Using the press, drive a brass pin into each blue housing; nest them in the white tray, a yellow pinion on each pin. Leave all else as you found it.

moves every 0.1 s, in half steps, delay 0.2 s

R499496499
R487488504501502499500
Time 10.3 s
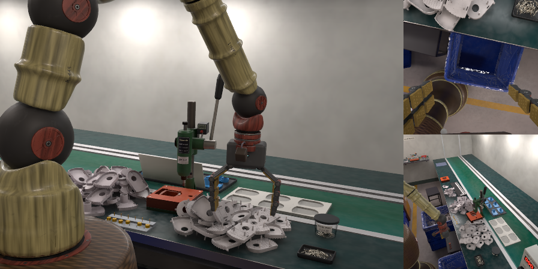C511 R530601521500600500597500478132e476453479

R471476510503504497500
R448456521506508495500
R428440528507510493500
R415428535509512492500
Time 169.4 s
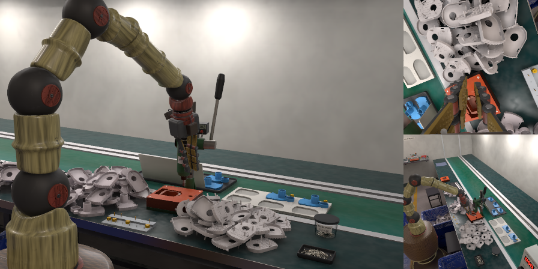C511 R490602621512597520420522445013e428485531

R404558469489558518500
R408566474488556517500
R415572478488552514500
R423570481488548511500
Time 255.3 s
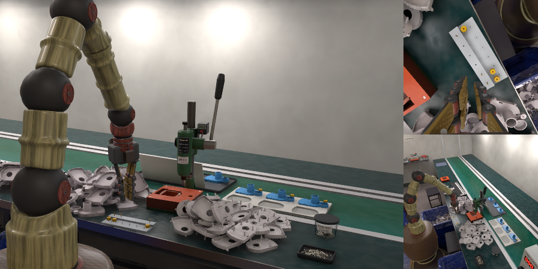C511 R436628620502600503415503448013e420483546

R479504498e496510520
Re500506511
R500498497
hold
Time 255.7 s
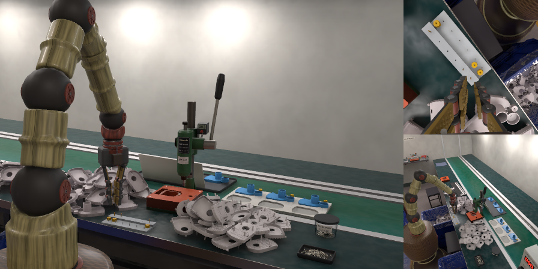C511 R432630620500600499412500452013e419485549

hold
hold
R501496499
hold
R504496499
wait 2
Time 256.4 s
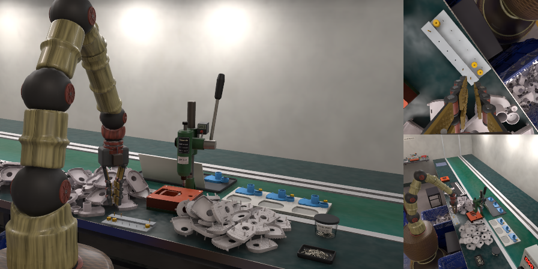C511 R432630620500600500413500452013e419485549

hold
R497510497
R497524497
R497532497
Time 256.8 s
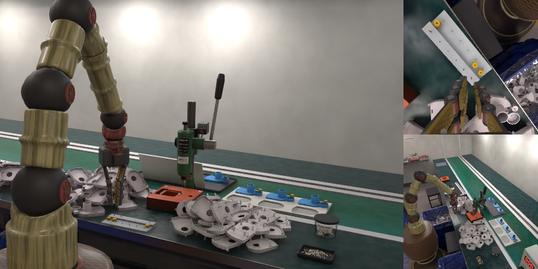C511 R432631620500600500412500452013e419485550

R499528499
R499522496
R502516496
hold
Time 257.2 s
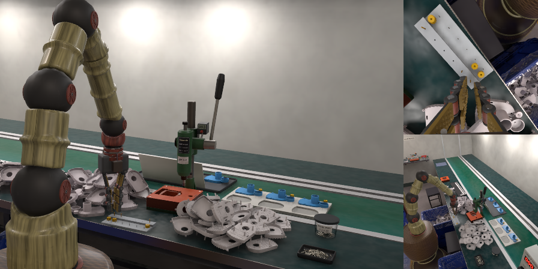C511 R432637620500600499412500452013e419488554

hold
hold
R500496497500502500487
hold
R500498500500500500500
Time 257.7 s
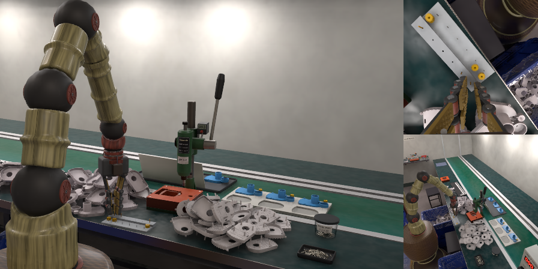C511 R432638620500600500412500452013e420488555

hold
R500498497
hold
hold
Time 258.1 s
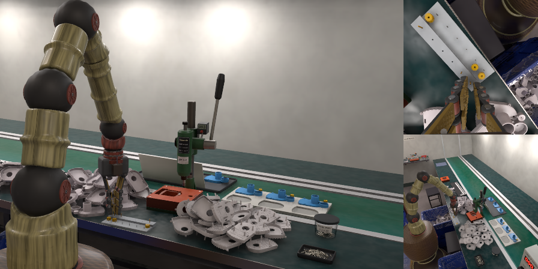C511 R432638620500600499412500452004e420488555

hold
hold
hold
hold
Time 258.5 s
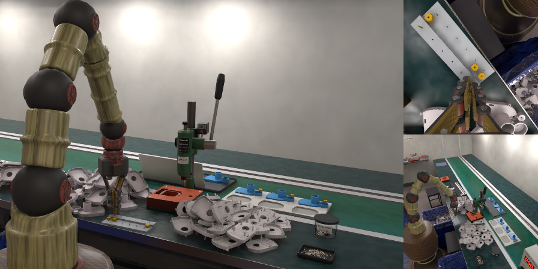C511 R432639620500600500412500452001e420488555

hold
R500482497
R506470497500504500500
R532468503507522499500
R566480507514542498500
R592490511520558498500
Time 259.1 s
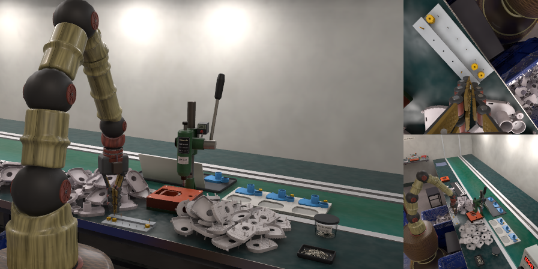C511 R434634620500600501410501457001e420487552

R604496513524566497500
R610498513526568495500
R606502511526566495500
R583512508520552498500
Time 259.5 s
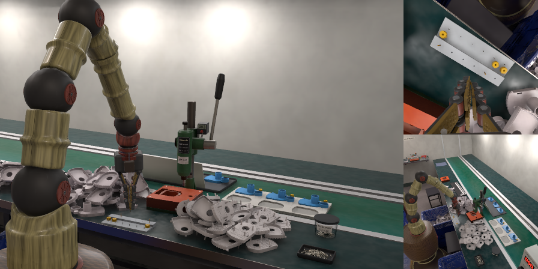C511 R451634622504599513400504493001e427486548

R556524505514536498500
R528528501509520498500
R509522495
R498512489
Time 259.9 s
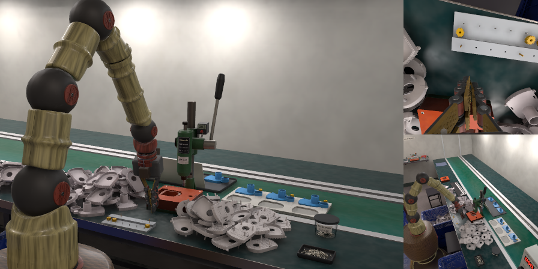C511 R467638624511597523404504528001e432489550

R495506486
R495508483
R495510480
R495512480
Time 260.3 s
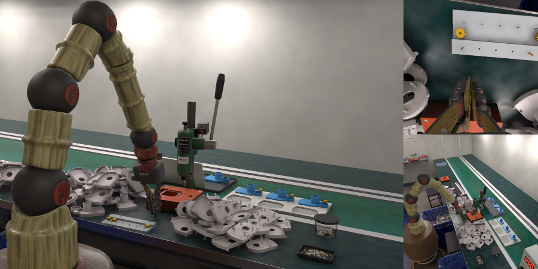C511 R466640623512596525404505528001e432489550

R495512483
R496512484
R496512484
hold
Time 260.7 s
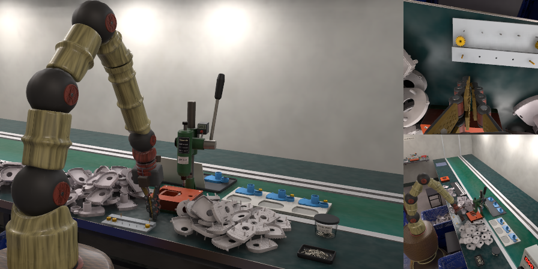C511 R466642620512596525404505528002e432489550

hold
hold
R498492491506500497500
R496474490513500493500
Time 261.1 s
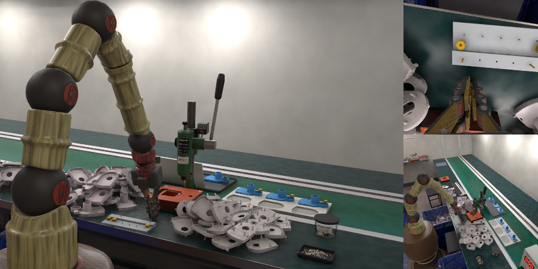C511 R465642619512596525404505528001e432489550

R497462494523500490500
R500462497527500488500
R504468499530502486500
R508468503530502486500
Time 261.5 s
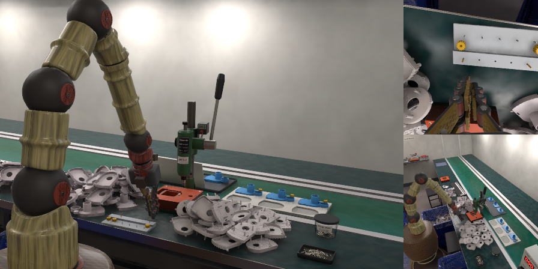C511 R465637618517592535405507529001e428486542

R519466518539504477500
R533464535551504472500
R542464546559508467500
R549464553562508467500
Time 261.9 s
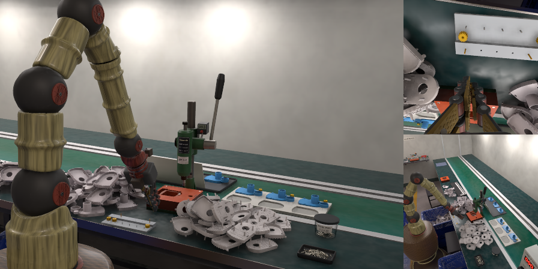C511 R469630622532574559407513534001e427486539

R551474559562508464500
R551484564561506466500
R544498565556506470500
R539510562551502475500e552628618
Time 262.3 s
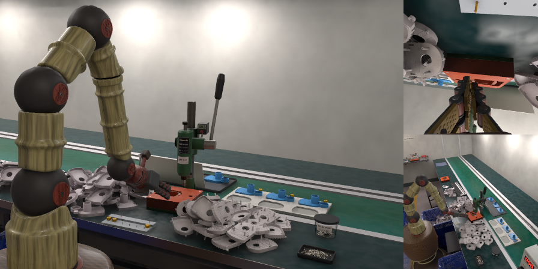C511 R479625634548535580412518545001e434500555

R526514549538500482500
R518514535526500487500
R511504517514500492500
R504502504
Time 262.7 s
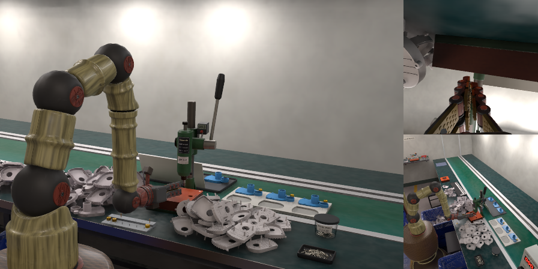C511 R485627644552505585416517551001e442520572

hold
hold
hold
hold
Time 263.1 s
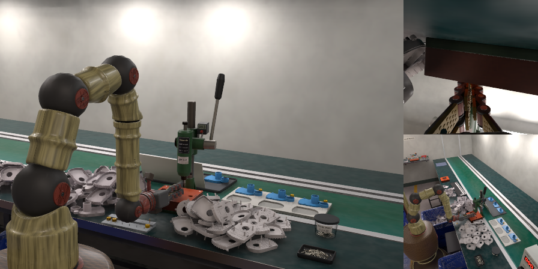C511 R485628645552502585416517551001e443523573

R501498499
R501498499
hold
R501498499
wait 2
R503500503
R505502506503500500500
